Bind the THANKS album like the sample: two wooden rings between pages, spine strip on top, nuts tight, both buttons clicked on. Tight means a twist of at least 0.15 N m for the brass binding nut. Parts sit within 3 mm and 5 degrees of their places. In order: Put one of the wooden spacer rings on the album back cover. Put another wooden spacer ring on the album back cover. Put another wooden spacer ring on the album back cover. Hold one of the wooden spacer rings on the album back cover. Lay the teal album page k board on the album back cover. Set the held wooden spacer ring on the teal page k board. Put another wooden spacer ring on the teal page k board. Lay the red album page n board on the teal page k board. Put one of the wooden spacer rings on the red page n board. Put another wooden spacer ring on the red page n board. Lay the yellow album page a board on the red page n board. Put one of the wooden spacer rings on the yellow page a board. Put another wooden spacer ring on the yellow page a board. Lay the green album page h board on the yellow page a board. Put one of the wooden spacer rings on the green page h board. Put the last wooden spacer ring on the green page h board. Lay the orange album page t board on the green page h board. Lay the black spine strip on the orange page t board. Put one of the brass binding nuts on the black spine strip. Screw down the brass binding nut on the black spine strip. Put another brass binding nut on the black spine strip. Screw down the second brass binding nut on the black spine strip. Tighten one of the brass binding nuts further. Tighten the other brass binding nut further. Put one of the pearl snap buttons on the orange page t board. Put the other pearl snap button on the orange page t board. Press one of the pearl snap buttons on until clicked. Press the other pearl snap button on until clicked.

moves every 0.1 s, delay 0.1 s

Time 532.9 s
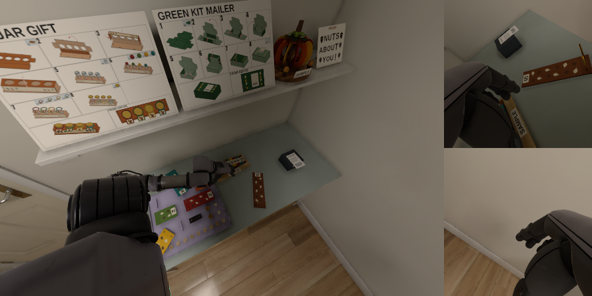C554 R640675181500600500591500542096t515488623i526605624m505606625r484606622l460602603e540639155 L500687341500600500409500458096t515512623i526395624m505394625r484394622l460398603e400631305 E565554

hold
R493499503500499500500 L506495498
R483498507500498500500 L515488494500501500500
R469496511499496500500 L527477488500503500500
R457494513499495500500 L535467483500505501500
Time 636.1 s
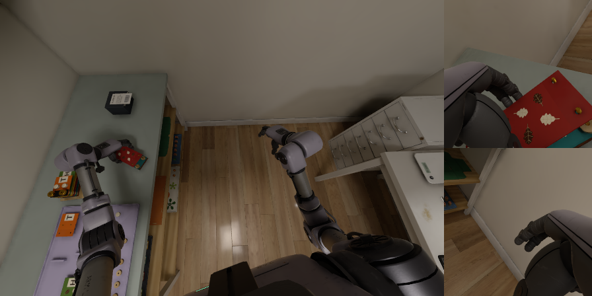C569 R553659318500600500456500590088t515496625i525598625m505599625r489540566l473537559e588648229 L376679311499600501456500410070t515496625i524411625m505410625r488457555l472460551e410630224 E483569

hold
L501501500
L500501500
L499501500
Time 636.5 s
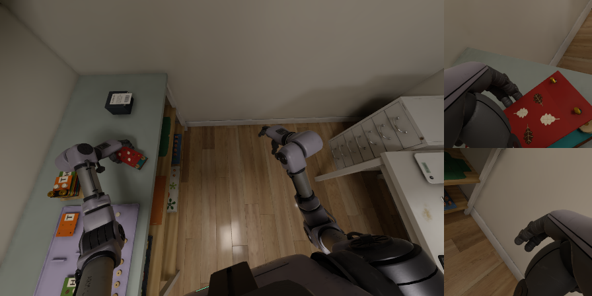C569 R553659318500600500456500590088t515496625i525598625m505599625r489540566l473537559e588648229 L376679311499600501456500410070t515496625i524411625m505410625r488457555l472460551e410631224 E483569

L499501500
L500503500
L500508500
L500514500
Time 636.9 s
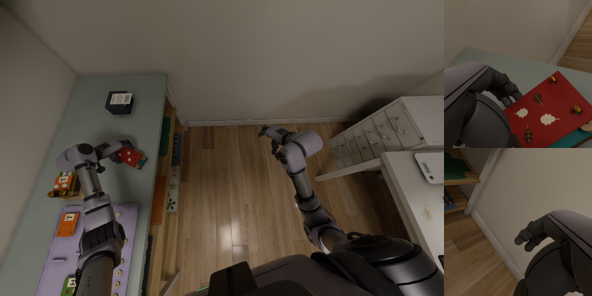C569 R553659318500600500456500590088t515496625i525598625m505599625r489540566l473537559e588648229 L376681310499600501456500410070t515496625i524411625m505410625r488457555l472460551e410631224 E483569

L500517500
L500516500
L500513500
L500509501
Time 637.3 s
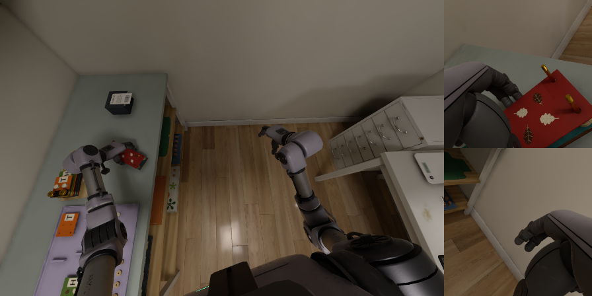C569 R553659318500600500456500590088t515496625i525598625m505599625r489540566l473537559e588648229 L376687310499600501456500410070t515496625i524411625m505410625r488457555l472460551e411631226 E483569

hold
hold
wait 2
Lt500493500i500504500m500503500
Lt500499500i500501500m500501500
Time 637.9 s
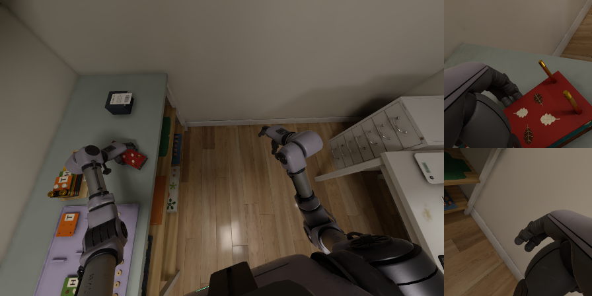C569 R553659318500600500456500590088t515496625i525598625m505599625r489540566l473537559e588648229 L376688311499600501456500410071t515496625i524410625m505410625r488457555l472460551e412631226 E483569

Lt500501500i500499500m500499500
hold
Lt500501500i500499500m500499500
Li500499500m500498500
Lt500504500i500495500m500495500
Lt500506500i501493500m500493500r500502504l500502504
Lr500503506l500501504
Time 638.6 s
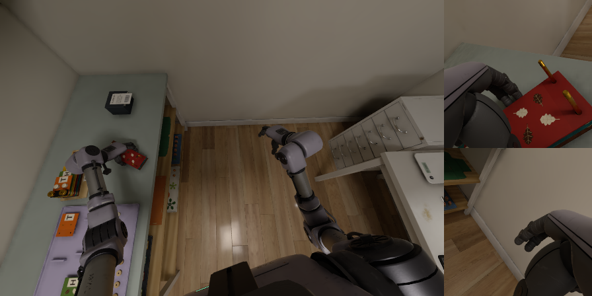C569 R553659318500600500456500590088t515496625i525598625m505599625r489540566l473537559e588648229 L376688311499600501456500410080t515501624i525406625m505406625r488457555l472460551e412631226 E483569

Lr500502508l500501504
Ll500501504
Lr500500504l500501504
L500496500
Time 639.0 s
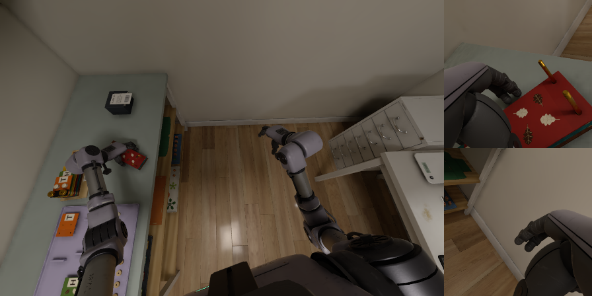C569 R553659318500600500456500590088t515496625i525598625m505599625r489540566l473537559e588648229 L376688311499600501456500410088t515504624i525402625m505402625r489460564l473462557e412631226 E483569

L500489500r500500502l500500502
L500477499
L500461500
L499454500500500499500
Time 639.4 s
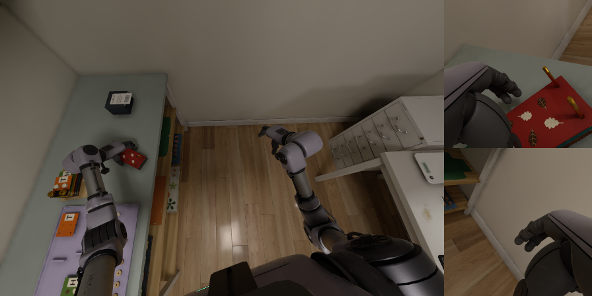C569 R553659318500600500456500590088t515496625i525598625m505599625r489540566l473537559e588648229 L376679311499600501456500410088t515504624i525402625m505402625r489460566l473462559e410631224 E483569

L499458500499500499500
L500470500
L500486500
L500496500
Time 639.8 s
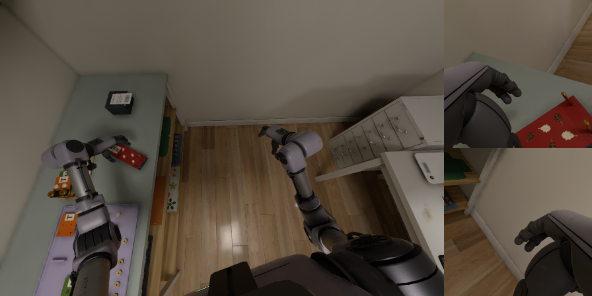C569 R553659318500600500456500590088t515496625i525598625m505599625r489540566l473537559e588648229 L376666311499600500456500410088t515504624i525402625m505402625r489460566l473462559e408629224 E483569

hold
hold
B500499502
B502493510
B505484521
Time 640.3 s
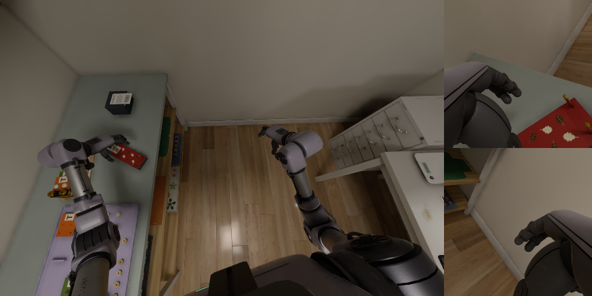C569 R553659318500600500456500590088t515496625i525598625m505599625r489540566l473537559e588648230 L376666310500600500457500410088t515504624i525402625m505402625r489460566l473462559e408629223 E483569

B509474534
B512466545
B515458556
B517452564
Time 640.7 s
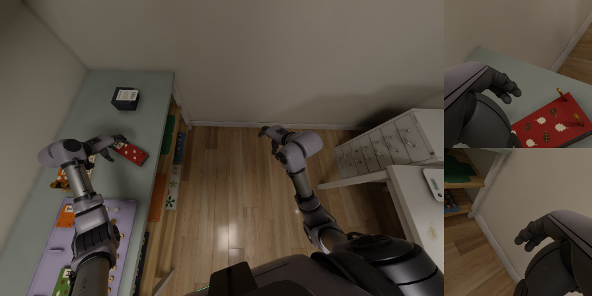C569 R552664323500600500453500588088t515496625i525598625m505599625r489540566l473537559e591653239 L376671310500600500460500409088t515504624i525402625m505402625r489460566l473462559e412634223 E483569

B520447571
B522443577
B523440581
B524438584
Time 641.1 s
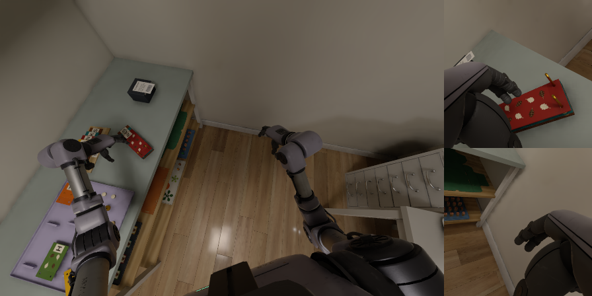C569 R550658322500600500452500588088t515496625i525598625m505599625r489540566l473537559e590648240 L373666307500600500461500408088t515504624i525402625m505402625r489460566l473462559e411628220 E483569

B524438583
B523439582
B521443576
B520448571
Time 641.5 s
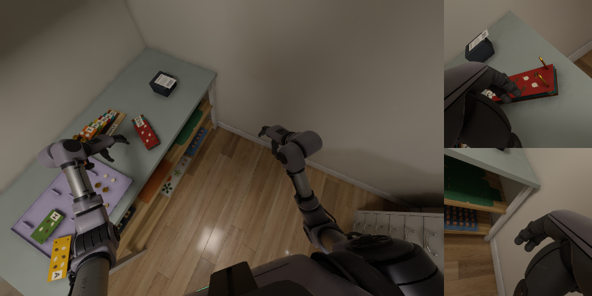C568 R552658326500600500451500587088t515496625i525598625m505599625r489540566l473537559e593648243 L376666308500600500462500408088t515504624i525402625m505402625r489460566l473462559e414628222 E483569

B518453564
B515460554
B511467544
B508475533
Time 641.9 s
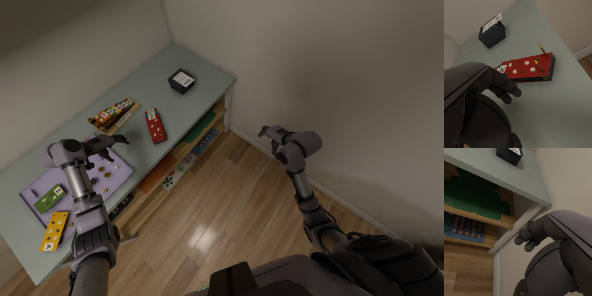C569 R552659322500600500453500588088t515496625i525598625m505599625r489540566l473537559e590648237 L375666308500600500460500408088t515504624i525402625m505402625r489460566l473462559e410629222 E483569

B505484521
hold
hold
hold
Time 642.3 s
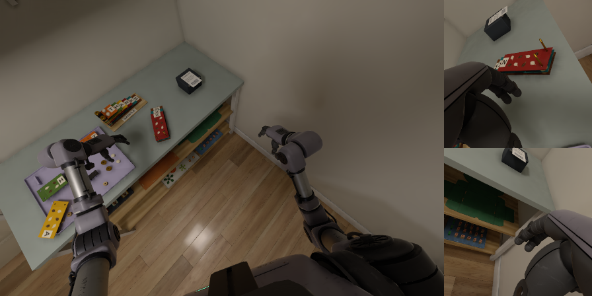C569 R553658318500600500456500590088t515496625i525598625m505599625r489540566l473537559e587647229 L376666311500600500456500410088t515504624i525402625m505402625r489460566l473462559e407628224 E483569

hold
hold
hold
hold
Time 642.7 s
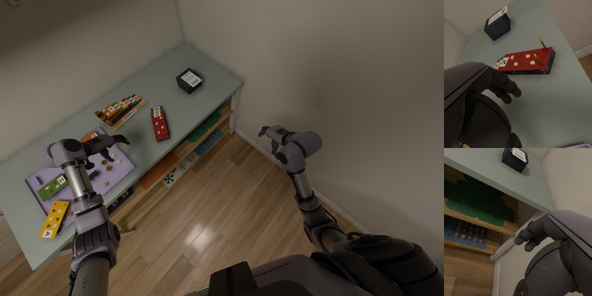C569 R553658318500600500457500590088t515496625i525598625m505599625r489540566l473537559e588647229 L376666311500600500456500410088t515504624i525402625m505402625r489460566l473462559e407628224 E483569

hold
Lt500501500i500499500m500506499
Lt500503500i500497500m500528492
Lt500506499i500495500m500548472
Lt500506498i500495499m500544456
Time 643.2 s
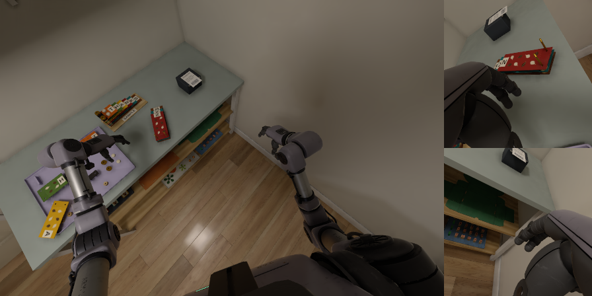C569 R553658318500600500457500590088t515496625i525598625m505599625r489540566l473537559e588647229 L376666311500600500456500410074t515509624i526397625m505442607r489460566l473462559e407628224 E483569

Lt500504499m500525460
Lm500507481
Lm500502493
Lm500500496
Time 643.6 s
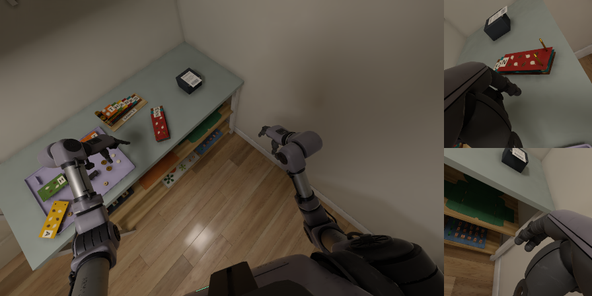C569 R553658318500600500457500590088t515496625i525598625m505599625r489540566l473537559e588647229 L376666311500600500456500410069t515512623i525400626m505456578r489460566l473462559e407628224 E483569

L498501498t500499501i500499500
L491503489500498500500t501496501i500502499
L481506477500496500500t500492501i499506499
L472510465500494500500t500490501i499509499
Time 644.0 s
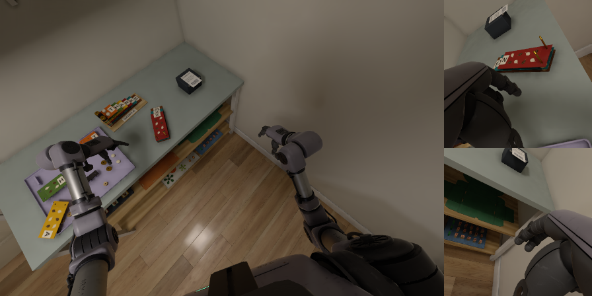C569 R553658318500600500457500590088t515496625i525598625m505599625r489540566l473537559e588647229 L373667307499600500458500409064t515509624i525403626m505456574r489460566l473462559e405629219 E483569

L466512458500493500500t500488501i499509498
L463513455500493500500i499510493
L463512455500493500500i499510489
L464512456500492499500t500498496i500509486
